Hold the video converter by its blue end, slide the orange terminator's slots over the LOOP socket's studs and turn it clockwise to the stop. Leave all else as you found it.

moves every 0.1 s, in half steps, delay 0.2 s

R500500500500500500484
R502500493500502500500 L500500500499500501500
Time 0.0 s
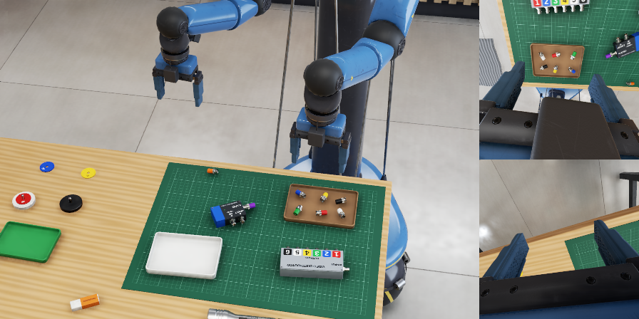C543 R451822653500600500595500468094e500784713 L534800566500600500405500532094e574765631

R506498483501506499500 L500498500494500503460
R513498462503514497500 L501498501494500503460
R521498438501522496500 L499500501499502501460
R525498420501528496500 L491504508501510501465
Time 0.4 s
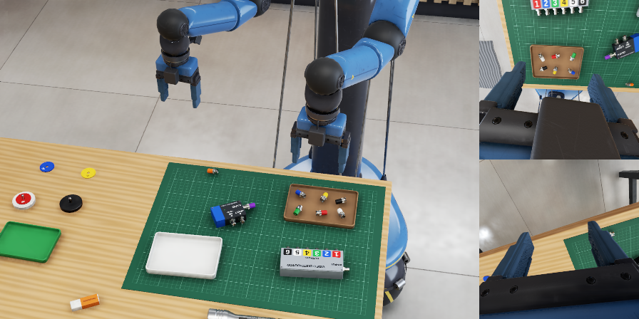C543 R452822650501600501593500464078e499784712 L534800566499600498405500532084e574766632

R528498409501534496500 L481508521501520501500
R531498403504536493500 L467514538500532503500
R533496402504536490500 L452516552497546506500
R533496402509536489500 L445518561497554508500
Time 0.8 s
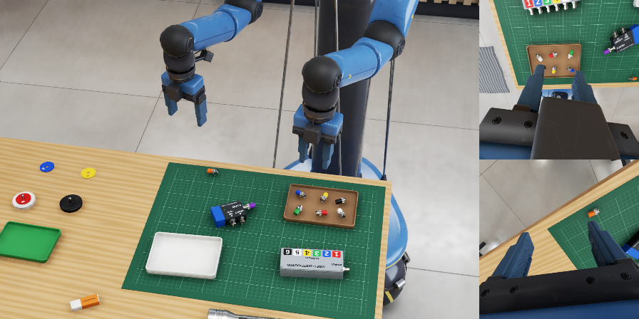C543 R458822632504600502583498444078e493783701 L531801570497600498409498542042e574767634

R533496404512534489500 L444520566496556510500
R533496402510534490500 L442520567496558510500
R531496400507536490500 L442520567496558510500
R531496400506536492500 L442522567494558511500
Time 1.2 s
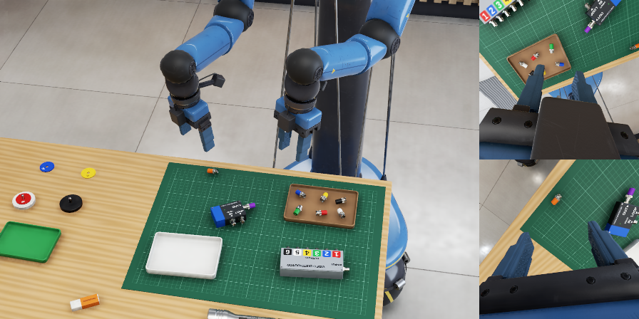C543 R465821610513599508565498424078e487777681 L519806583490599497434496575042e573771642

R531496403506536492500 L442522567494558511500
R528496414504532493500 L441520568496560510500
R522496431503524494500 L444520568496560510500
R515498452501516496500 L445518564496556510500
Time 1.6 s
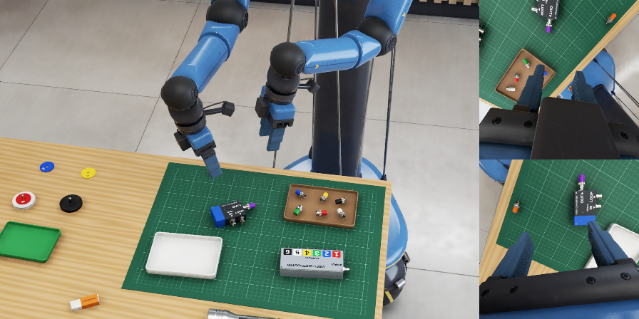C543 R472821588522597509541500409078e484766661 L506810598482598500475496597042e573774650

R505498476500508500500 L451516559496548510500
R500498492499504501500 L462512547497538508500
L477508531497526506500
R501500501499500499500 L487504515499512501500
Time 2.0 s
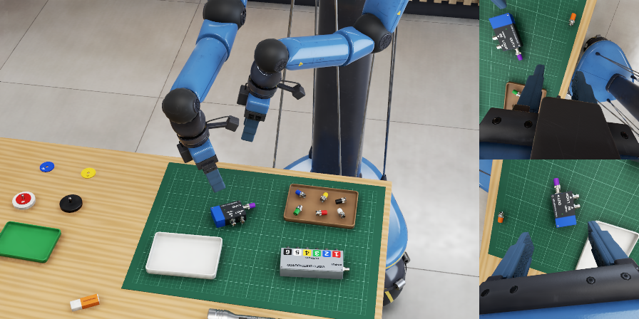C543 R475821579524597509532501405078e483757651 L494815611476597505515499599042e571775655

L497502506500504500500
L500500500
hold
L500498500
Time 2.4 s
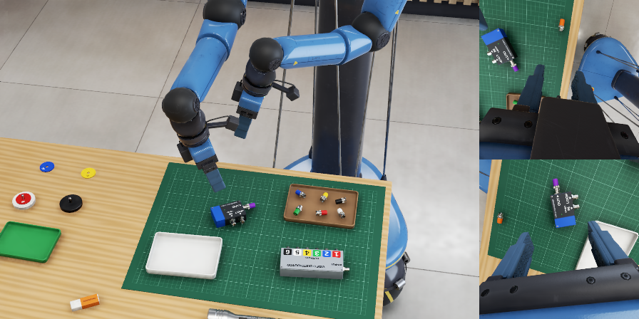C543 R475821579525597508531500405078e483757651 L492815614475597506524500597042e570775656

R500504500 L500504500
R500518500e500516500 L500518500e501518501
R500534500e500534500 L501534501e501536501
R500546500e500542500 L501546501e501544501
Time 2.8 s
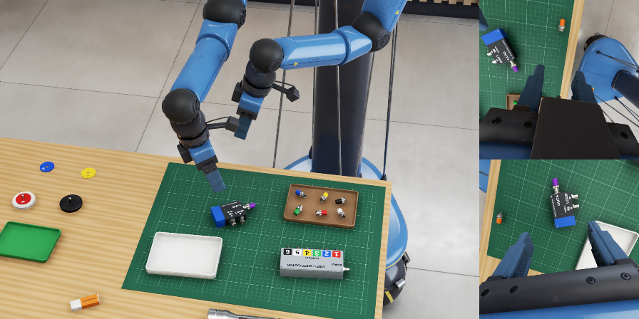C543 R475822579525597508531500405078e483757651 L492816614475597506524500597042e570775656

R500550500e500540500 L499548499e501542501
R500544500e500540500 L500544500e501540501
R500538500e500540500 L500538500e501540501
R500532500e500540500 L501534501e500540500
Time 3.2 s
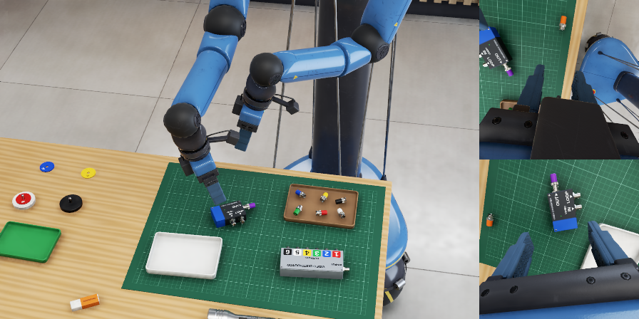C543 R475832579525597508531500405078e483765651 L492827614475597506524500597042e570784656

R500522500e501540501 L500524500e499538499
R500508500 L500508500
hold
hold
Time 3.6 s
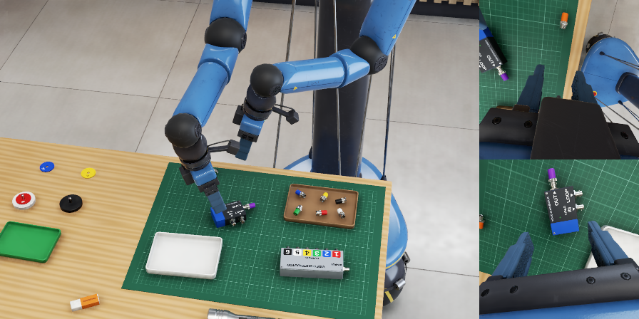C543 R475838579525597508531500405078e483774651 L492833614475597506524500597042e570792656

hold
hold
R500512497500500503500
R500526494498500507486
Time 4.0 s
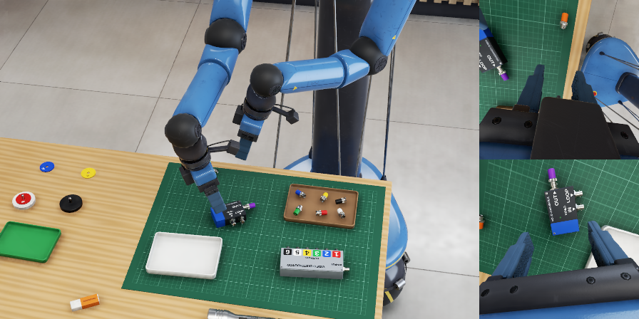C543 R475838579525597508531500405078e483775651 L492833614475597506524500597042e570793656

R500542492496500510500
R499554490497500511500
R499552493497500508500
R499540496
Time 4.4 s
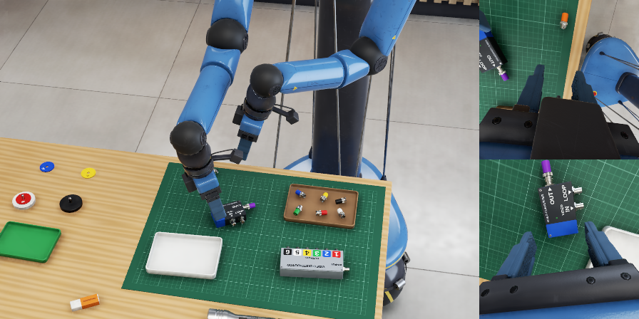C543 R475845578520598507531500405064e484774651 L492833614475597506524500597042e570793656

R499528499499500501500
R499516499
hold
hold
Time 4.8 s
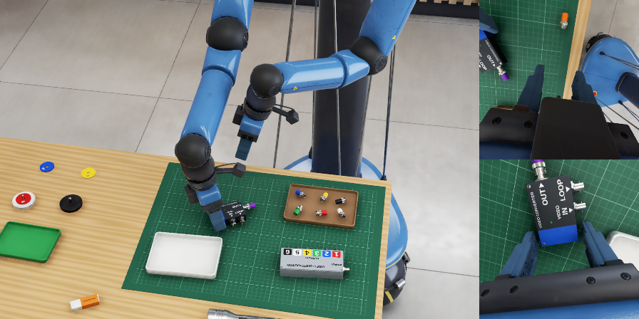C543 R475853577517598506531500405064e484771648 L492833614475597506524500597042e570793656

R501500501500500500460
R501500501500500500460
R500500500500500500460
R500500500500500500460
R500500500500500500490
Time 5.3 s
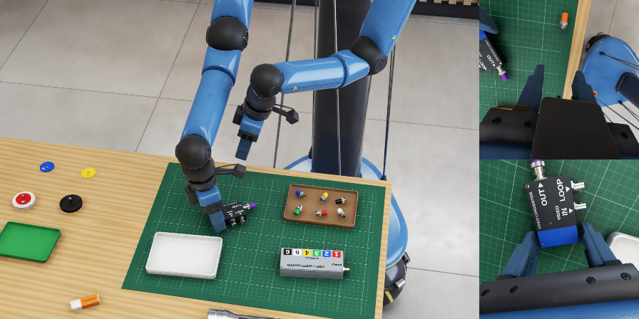C543 R475854577517598506531500405054e484771647 L492833614475597506524500597042e570793656

R500500500500500500490
R500500500500500500490
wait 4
R499490501
R499480501
R494462503
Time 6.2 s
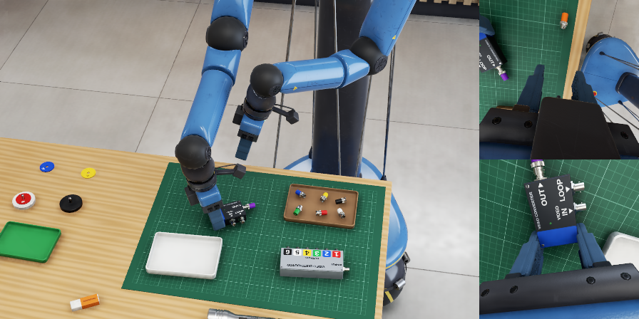C543 R475854577517598506532500405047e484771647 L492833614475597506524500597042e570793656

R486446505 L499500501
R464444512 L490502504
R440450522 L476508507
R417458530 L450518512
